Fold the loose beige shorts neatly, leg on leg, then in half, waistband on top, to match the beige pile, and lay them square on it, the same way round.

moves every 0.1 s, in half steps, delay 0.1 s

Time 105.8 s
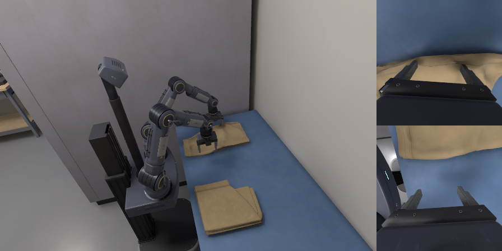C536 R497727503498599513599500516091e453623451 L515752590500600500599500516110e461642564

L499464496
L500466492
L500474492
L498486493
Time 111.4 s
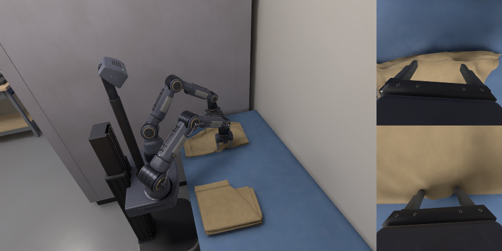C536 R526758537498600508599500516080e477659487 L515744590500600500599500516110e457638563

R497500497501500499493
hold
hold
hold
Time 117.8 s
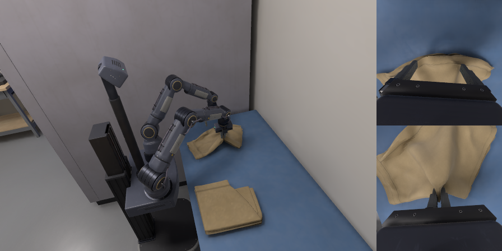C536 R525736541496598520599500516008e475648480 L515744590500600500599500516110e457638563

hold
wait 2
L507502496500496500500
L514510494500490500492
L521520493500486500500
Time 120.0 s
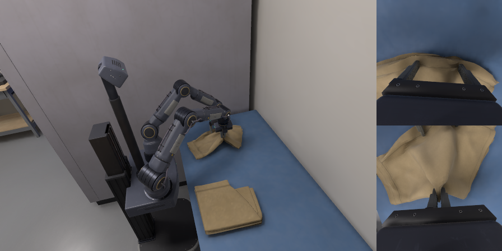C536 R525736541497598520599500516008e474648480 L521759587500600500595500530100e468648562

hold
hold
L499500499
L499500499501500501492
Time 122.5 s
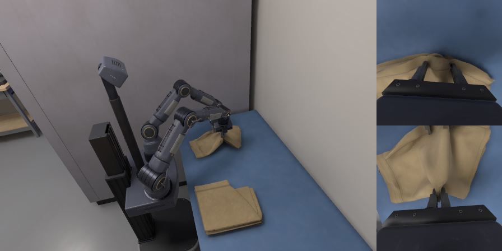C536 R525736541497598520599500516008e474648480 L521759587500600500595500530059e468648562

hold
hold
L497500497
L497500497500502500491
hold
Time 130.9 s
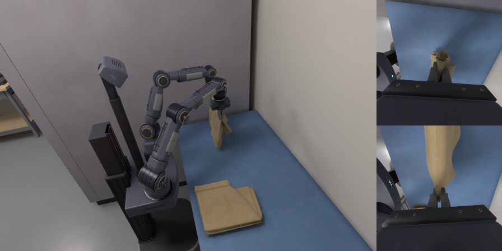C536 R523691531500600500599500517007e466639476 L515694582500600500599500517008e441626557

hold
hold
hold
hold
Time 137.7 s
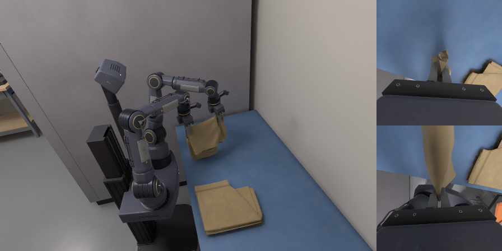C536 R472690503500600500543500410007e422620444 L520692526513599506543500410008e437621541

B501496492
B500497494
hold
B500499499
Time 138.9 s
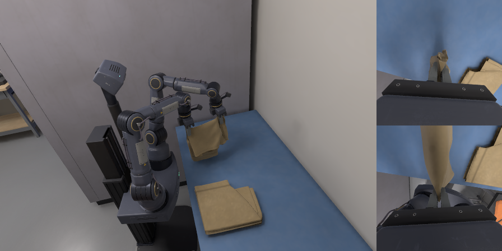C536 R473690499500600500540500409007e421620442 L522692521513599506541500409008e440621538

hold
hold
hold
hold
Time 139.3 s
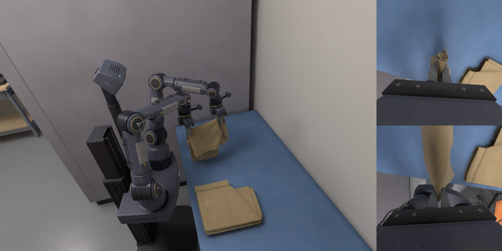C536 R473690499500600500540500409007e421620442 L522692521513599506541500409008e440621538

hold
hold
hold
hold
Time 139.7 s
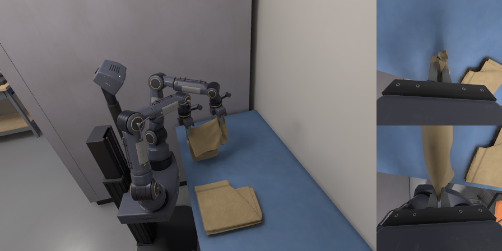C536 R473690499500600500540500409007e421620442 L522692521513599506541500409008e440621538

hold
hold
hold
hold
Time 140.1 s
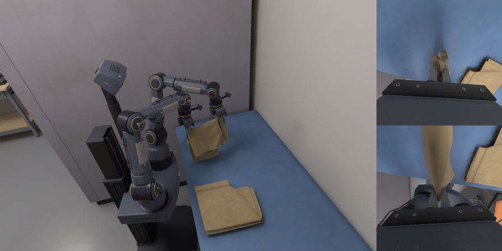C536 R473690499500600500540500409007e421620442 L522692521513599506541500409008e440621538

hold
hold
hold
hold
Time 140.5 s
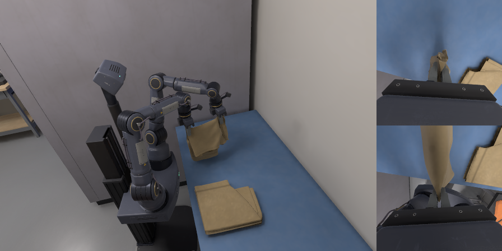C536 R473690499500600500540500409007e421620442 L522692521513599506541500409008e440621538

hold
hold
hold
B500499499
B500497495
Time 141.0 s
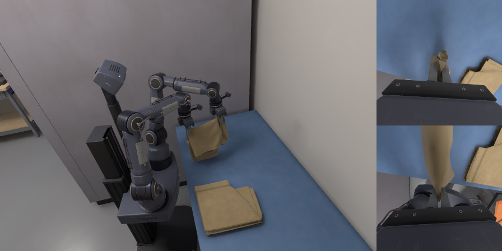C536 R473690499500600500540500409007e421620441 L522692521513599505541500409008e440621538

B499494492
B499493491
B500495493
hold
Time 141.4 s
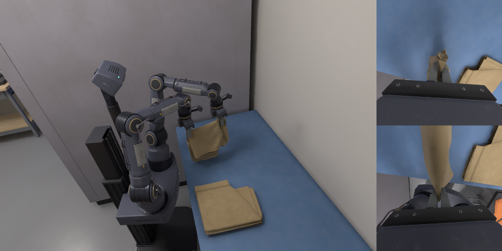C536 R473690495500600500539500408007e421620439 L522692516513599505539500408008e441621535

hold
hold
hold
hold
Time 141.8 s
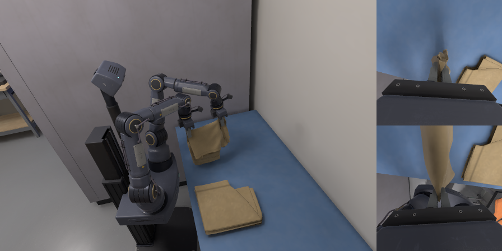C536 R473690495500600500538500408007e421620439 L523692515513599505538500408008e441621534

B500504506
B500509513
B500508511
hold
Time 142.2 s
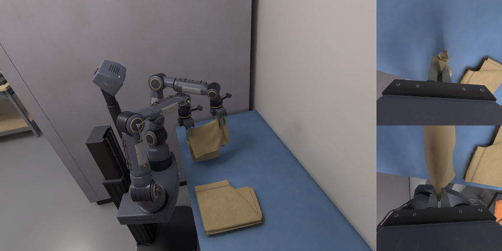C536 R473690499500600500540500408007e421620441 L522692520513599506541500409008e440621537

hold
hold
hold
hold
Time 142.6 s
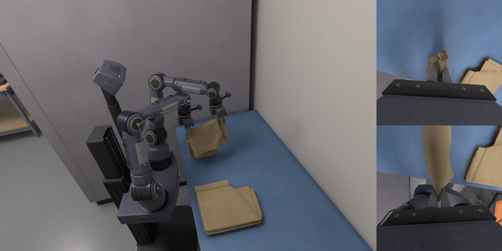C536 R473690499500600500540500409007e421620441 L522692521513599506541500409008e440621538

hold
hold
hold
hold
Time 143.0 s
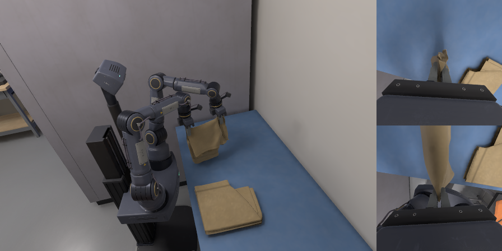C536 R473690499500600500540500409007e421620441 L522692521513599506541500409008e440621538

hold
hold
hold
hold
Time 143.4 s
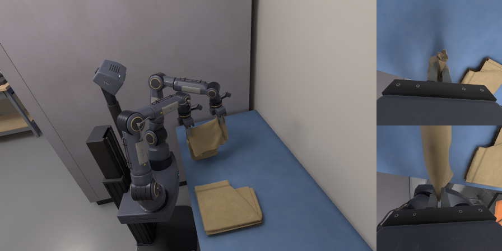C536 R473690499500600500540500409007e421620441 L522692521513599506541500409008e439621538

hold
hold
hold
hold
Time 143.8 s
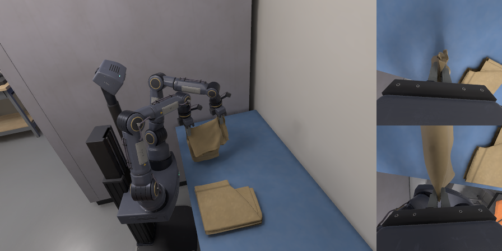C536 R473690499500600500540500409007e421620441 L522692521513599505541500409008e439621538

hold
hold
hold
hold
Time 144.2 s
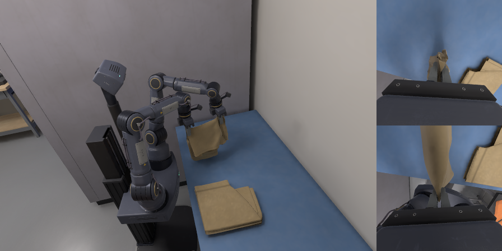C536 R473690499500600500540500409007e421620441 L522692521513599506541500409008e439621538

hold
hold
hold
hold
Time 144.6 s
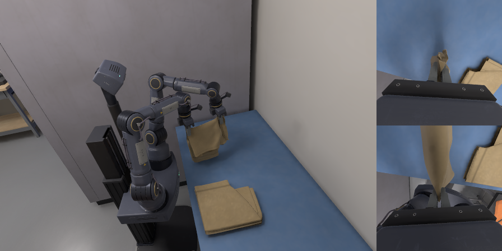C536 R473690499500600500540500409007e421620441 L522692521513599506541500409008e440621538

hold
hold
hold
hold
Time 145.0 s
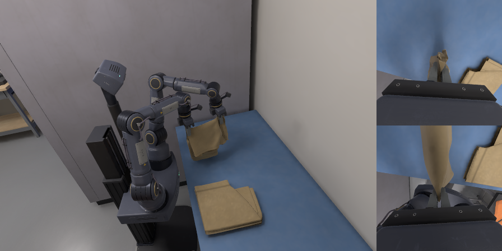C536 R473690499500600500540500409007e421620441 L522692521513599506541500409008e440621538

hold
hold
hold
hold
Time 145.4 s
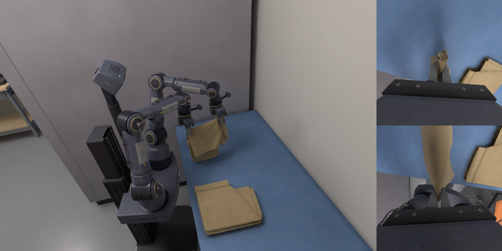C536 R473690499500600500540500409007e421620441 L522692521513599506541500409008e440621538

hold
hold
hold
hold
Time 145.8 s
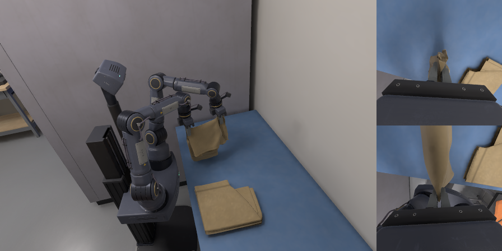C536 R473690499500600500540500409007e421620441 L522692521513599506541500409008e440621538

hold
B499492500
B498477500
B497461500
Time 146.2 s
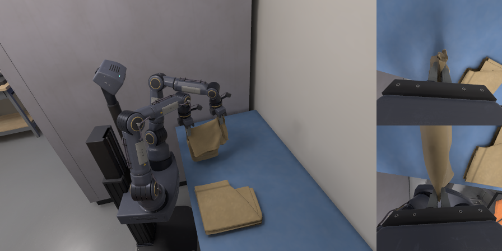C536 R473691496500600499540499409007e421620437 L521693518513599505541499409008e439621534

B496452500
B495450500
B496456500
B497468500
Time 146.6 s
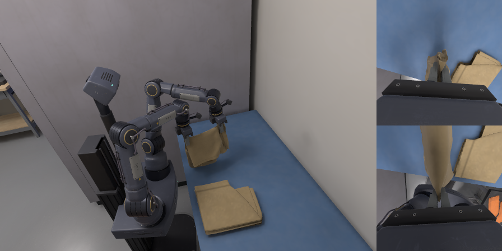C536 R471690477500600500540500409007e419620422 L519692498513599506541500409008e438621518

B499484500
hold
hold
hold
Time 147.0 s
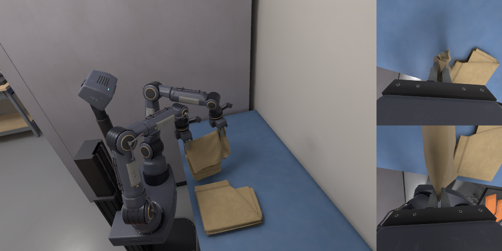C536 R470690471500600500540500409007e418620414 L519692493513599506541500409008e437621510

hold
hold
hold
hold
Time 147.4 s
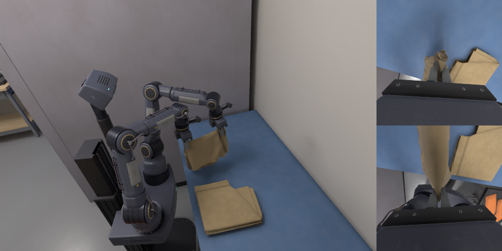C536 R470690471500600500540500409007e418620414 L519692493513599506541500409008e437621510

hold
hold
hold
hold
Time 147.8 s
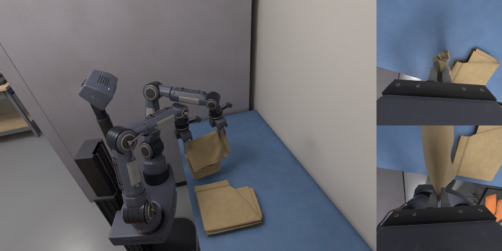C536 R470690471500600500540500409007e418620414 L519692493513599505541500409008e437621510

hold
hold
hold
hold
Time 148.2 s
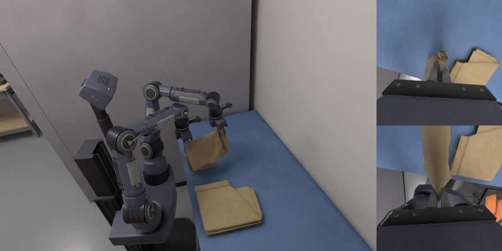C536 R470690471500600500540500409007e418620414 L519692493513599506541500409008e437621510

hold
hold
hold
hold
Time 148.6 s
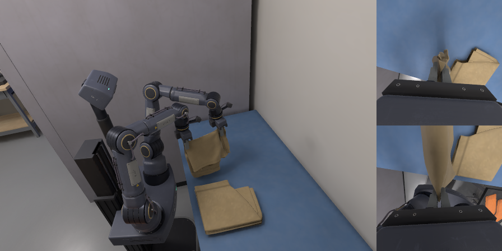C536 R470690471500600500540500409007e418620414 L519692493513599505541500409008e437621510

hold
hold
hold
hold
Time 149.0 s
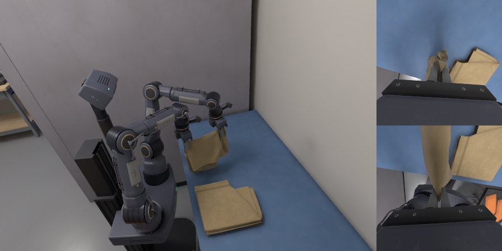C536 R470690471500600500540500409007e418620414 L519692493513599506541500409008e437621510

hold
hold
hold
hold
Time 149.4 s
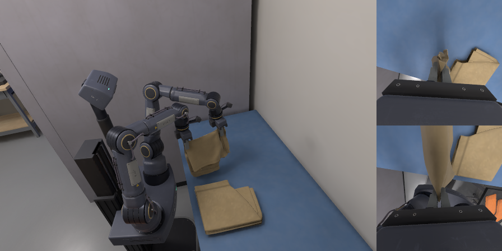C536 R470690471500600500540500409007e418620414 L519692493513599506541500409008e437621510

hold
hold
hold
hold
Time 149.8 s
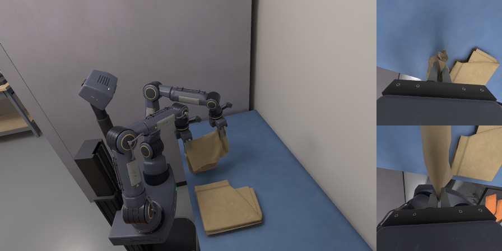C536 R470690471500600500540500409007e418620414 L519692493513599506541500409008e437621510

hold
hold
hold
hold
